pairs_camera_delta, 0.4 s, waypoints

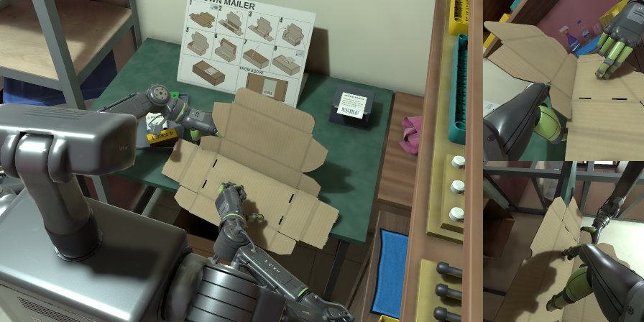R 9 111 1271, 56 -9 82, -67 -64 39, 96, tips 15 -9 124, 27 103 125, 6 104 126, -10 40 66, -22 39 60. L -71 -36 1373, 33 68 65, -93 11 36, 50, tips 15 -14 124, 25 -79 125, 6 -79 125, -10 -40 66, -21 -39 60. Base. Camera 1889, 2 -66 -75

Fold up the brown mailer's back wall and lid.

R: position x=+5 y=+4 z=+10 rotation rx=-4.9 ry=+6.0 rz=-3.2 thumb thumb_x=+0 thumb_y=+0 thumb_z=+0 index index_x=+3 index_y=+2 index_z=+0 middle middle_x=+0 middle_y=+0 middle_z=+0 ring ring_x=+0 ring_y=-1 ring_z=+0 little little_x=+0 little_y=+0 little_z=+0 | L: position x=+10 y=-12 z=+5 rotation rx=+1.1 ry=+0.1 rz=+3.1 grip=+1 thumb thumb_x=+0 thumb_y=+0 thumb_z=+0 index index_x=-1 index_y=+0 index_z=+1 middle middle_x=+0 middle_y=+0 middle_z=+0 ring ring_x=+0 ring_y=+0 ring_z=+0 little little_x=+1 little_y=+0 little_z=+0 | base forward=+0 left=+0 turn_left=+0.0
